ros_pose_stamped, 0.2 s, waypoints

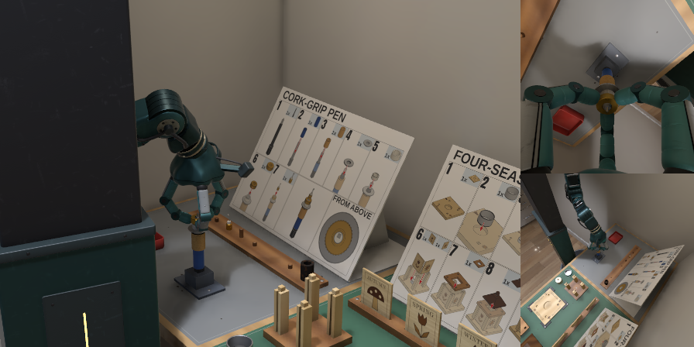R 48 -259 928, 1 1 -100, -39 92 1, 21, tips 0 -19 135, 16 9 135, -16 9 135. Base. Camera -1234 183 1584, 85 -37 -38, -40 -91 0
pose: {position: {x: 0.0482, y: -0.2591, z: 0.9278}, orientation: {x: -0.198, y: 0.980, z: 0.006, w: 0.005}}
gripper: {position: 0.0209}
thumb: {thumb_x: 0.0000, thumb_y: -0.0191, thumb_z: 0.1354}
index: {index_x: 0.0164, index_y: 0.0094, index_z: 0.1350}
middle: {middle_x: -0.0157, middle_y: 0.0091, middle_z: 0.1353}
base: {forward: 0.0000, left: 0.0000, turn_left: 0.000}

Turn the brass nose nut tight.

pose: {position: {x: 0.0482, y: -0.2591, z: 0.9298}, orientation: {x: -0.087, y: 0.996, z: 0.001, w: 0.002}}
gripper: {position: 0.0230}
thumb: {thumb_x: 0.0000, thumb_y: -0.0207, thumb_z: 0.1356}
index: {index_x: 0.0181, index_y: 0.0106, index_z: 0.1353}
middle: {middle_x: -0.0174, middle_y: 0.0097, middle_z: 0.1357}
base: {forward: -0.0001, left: 0.0000, turn_left: 0.000}
